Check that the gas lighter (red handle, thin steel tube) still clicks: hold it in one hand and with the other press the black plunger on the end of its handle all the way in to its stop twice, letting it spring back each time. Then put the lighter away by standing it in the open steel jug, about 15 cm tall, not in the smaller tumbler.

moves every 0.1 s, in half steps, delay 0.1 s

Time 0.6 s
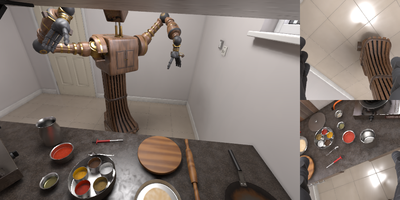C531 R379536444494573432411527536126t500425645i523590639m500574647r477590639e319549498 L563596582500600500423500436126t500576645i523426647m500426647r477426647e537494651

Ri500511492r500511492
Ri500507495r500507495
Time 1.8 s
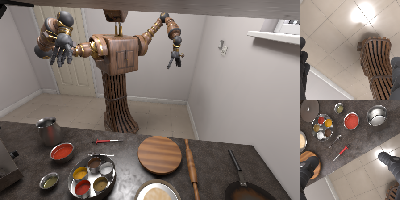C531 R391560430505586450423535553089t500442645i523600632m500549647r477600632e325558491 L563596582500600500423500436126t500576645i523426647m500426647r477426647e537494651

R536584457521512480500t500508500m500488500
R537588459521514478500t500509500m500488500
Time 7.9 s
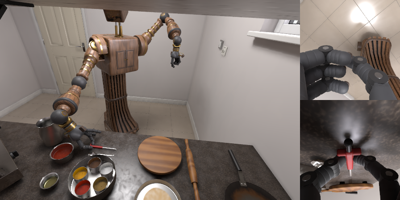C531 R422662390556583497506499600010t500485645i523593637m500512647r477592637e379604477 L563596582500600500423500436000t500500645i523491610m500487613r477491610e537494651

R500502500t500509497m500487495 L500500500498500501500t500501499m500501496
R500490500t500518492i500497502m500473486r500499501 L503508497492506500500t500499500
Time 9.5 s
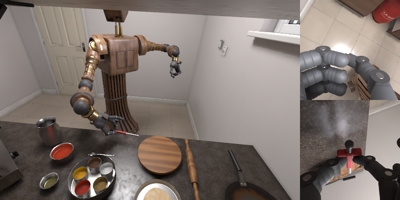C531 R458646407567573511517470594007t500487645i523577645m500511647r477578645e390612481 L563618563495582443406476474000t500500645i523489608m500489608r477489608e551582680

R566500536515508496500 L492530463484508494500
R577502541517508495500 L492534455481508493500
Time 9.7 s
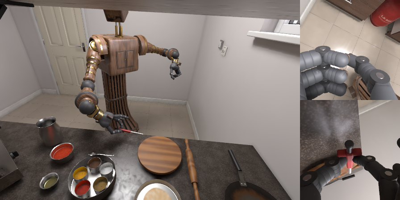C531 R464646411569571513520464591007t500487645i523577645m500511647r477578645e393614483 L563620560495579439405477479000t500500645i523489608m500489608r477489608e549594677

R585502546519510493500 L492538448480510493500
R585504548519512495500 L491540442481510493500
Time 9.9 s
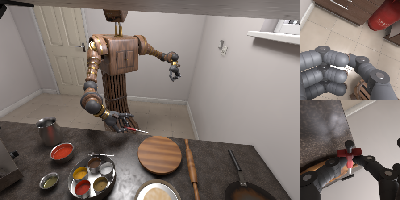C531 R474646416571569515522458588007t500487645i523577645m500511647r477578645e398616485 L562624554494574433404478484000t500500645i523489608m500489608r477489608e544608672

R584502550519512495500 L487538435481508491500
R584502550521512492500 L483538430481508491500
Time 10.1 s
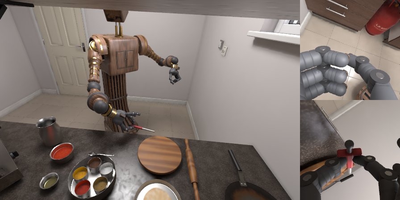C531 R484647421573566517525451583007t500487645i523577645m500511647r477578645e403619488 L561629547494569428403480489000t500500645i523489608m500489608r477489608e537621663

R587502553521512494500 L483540430483508490500
R589502555521514494500 L482538426485506490500
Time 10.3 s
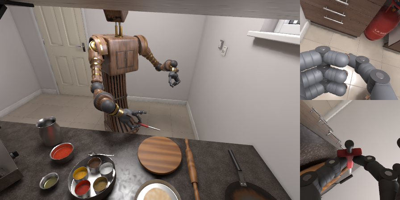C531 R493647427576563519528443577007t500487645i523577645m500511647r477578645e408620491 L559633539494564424402483494000t500500645i523489608m500489608r477489608e529632653

R590502559521514494500 L480538425487506489500
R590504559521512494500 L478538425487506489500
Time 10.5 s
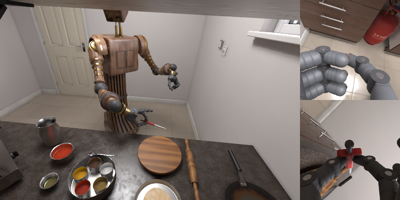C531 R504647433578560520531436571007t500487645i523577645m500511647r477578645e414622495 L557638530494560420401487497000t500500645i523489608m500489608r477489608e520639643

R588502559521514494500 L478536425489506489500
R587500562524514496500 L478534425489506490500
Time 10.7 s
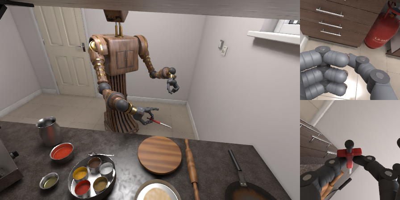C531 R514648440580556521533430564007t500487645i523577645m500511647r477578645e420623499 L554642522494556417400491500000t500500645i523489608m500489608r477489608e512644633

R589504563524514496500 L478534425491504490500
R591504562521514494500t500520490i500500501m500467480r500499500 L480534425491504490500
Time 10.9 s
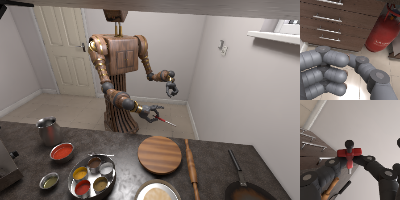C531 R523648446582553521535424555007t500487645i523577645m500511647r477578645e425624503 L552646513494553415400494503000t500500645i523489608m500489608r477489608e506646624

R589502563521514494500 L477532423491504490500
R587500563522516496500t500523489m500464477 L475530424493504489500
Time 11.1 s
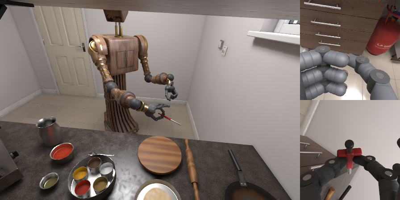C531 R534648453584550521536419546007t500487645i523578645m500511647r477577645e431624508 L550650504495550414400498505000t500500645i523489608m500489608r477489608e500647616

R586498564522516496500t500520490m500467480 L473528422493504488500
R584498565521516494500t500523488m500464476 L471528423493502488500
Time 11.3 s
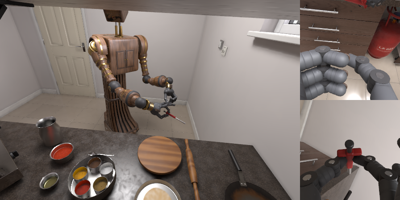C531 R544648460586547520538415537007t500487645i523577646m500511647r477577645e437623513 L547653495496548412400503507000t500500645i523489608m500489608r477489608e495646608

R574498559519516495500t500525486m500461473r500501500 L471524429493502489500
R554496548515512496500 L475516447495502491500
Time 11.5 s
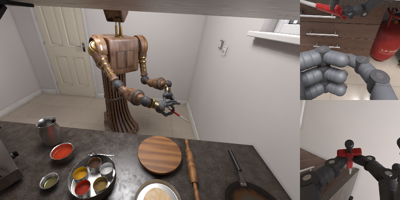C531 R554648467588543518538412527007t500487645i523577646m500511647r477577645e441623517 L544656487497546411401507507000t500500645i523489608m500489608r477489608e491645602

R534496532510506497500t500523488m500463476 L483510467498502494500
R514498515t500517492i500498500m500471483r500498501 L493504488
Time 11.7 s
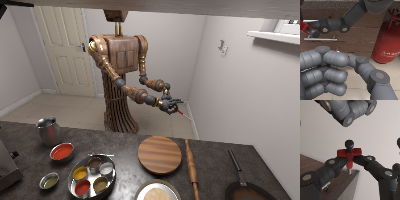C531 R559648472589541517538410521007t500487644i523577646m500511647r477578645e443622520 L541658481497545411401511508000t500500645i523489608m500489608r477489608e489644599

Rt500511495i500498501m500479489r500497501
Rt500511496i500499500m500479490r500498501
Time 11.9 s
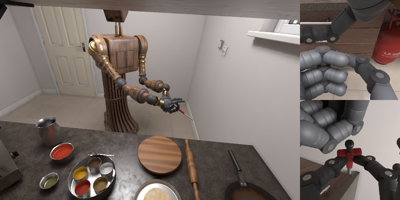C531 R560648473590541517538410520007t500486644i523576646m500511647r477577646e444622520 L541658480497545411401511509000t500500645i523489608m500489608r477489608e489644599

Ri500501500r500500499
R498498501500502500500m500480490r500501499
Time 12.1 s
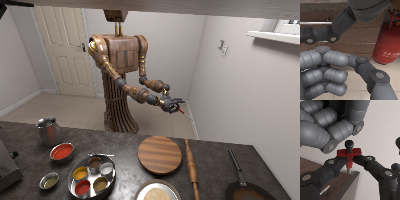C531 R560648473590541517538410520008t500485645i523575646m500511647r477576646e444622520 L541658480497545411401511509000t500500645i523489608m500489608r477489608e489644599

hold
L501498502
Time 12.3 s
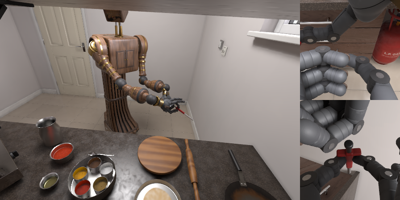C531 R560648473590541516538410519008t500485645i523577646m500511647r477576645e444622520 L541658481497545411401511509000t500500645i523489608m500489608r477489608e489644599

hold
hold
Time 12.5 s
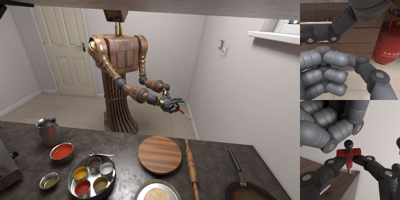C531 R560648473590541516538410520008t500485645i523577646m500511647r477576645e444622520 L541658481497545411401511509000t500500645i523489608m500489608r477489608e489644599

Ri500501499r500501500 L506500492
L510500483
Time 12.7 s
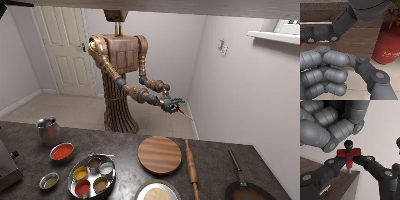C531 R560648473590541516538410520008t500485645i523577646m500511647r477576645e444622520 L541658480497545411401511509000t500500645i523489608m500489608r477489608e490644598

L512500482
L511498480
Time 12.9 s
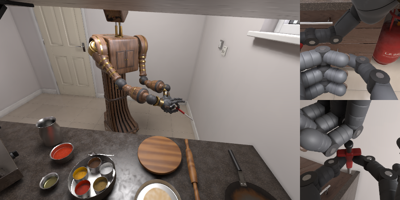C531 R560648473590541517538410520008t500485645i523577645m500511647r477577645e444622521 L543659478497545411401511508000t500500645i523489608m500489608r477489608e491643597

R499500502t500514494m500478488 L512500476
R499502502t500517493m500474486 L513500470
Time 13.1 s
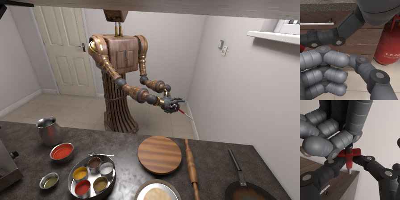C531 R560648473590541516538410520008t500485645i523577645m500511647r477577645e444622520 L544659477498544410401511508000t500500645i523490608m500489608r477489608e492642595

Rt500520491m500471483 L512498468i500499501
R496500509t500523489m500469481 L511496470i500498501
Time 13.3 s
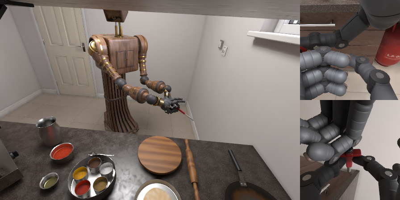C531 R560648471590541515538410520008t500485645i523577645m500510647r477577645e444622519 L545659474499544410401512507000t500500645i523490607m500489608r477489608e493641594

Rt500525487m500466478 L506494478
R497502519t500527485m500463475 L504496482502506501500i500497502
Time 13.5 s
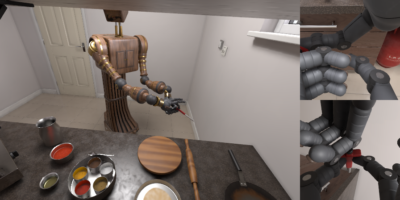C531 R560647470590541515538410520007t500486645i523577645m500510647r477577645e444621519 L546659473500543410401512505000t500500645i523490606m500489608r477489608e493641593

R497502521502496501500 L505496486i500497503
L505496486
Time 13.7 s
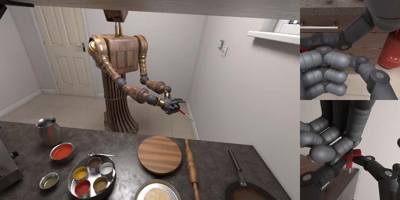C531 R561647471590541515538410520007t500486645i523578645m500510647r477577645e444621519 L546659473501542409401513504000t500500645i523490606m500489608r477489608e493641593

L503496489i500497504
L496498501
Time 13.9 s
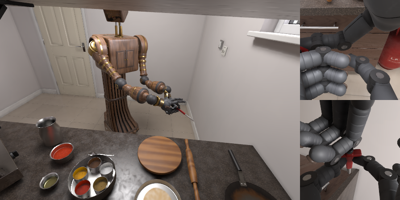C531 R561647471590541515538410521007t500486645i523578645m500511647r477577645e444621519 L546659473502542409401513504000t500500645i523490607m500489608r477489608e493641594

L490498515
R495502514 L484496525
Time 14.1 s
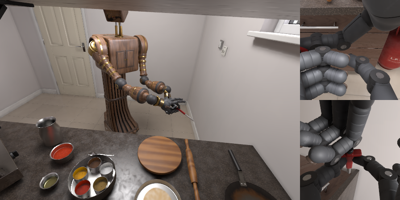C531 R561648472590541516538410520007t500486645i523578645m500511647r477577645e444622519 L545659475501542409401513505000t500500645i523489608m500489608r477489608e491642595

L480494526
L488496516
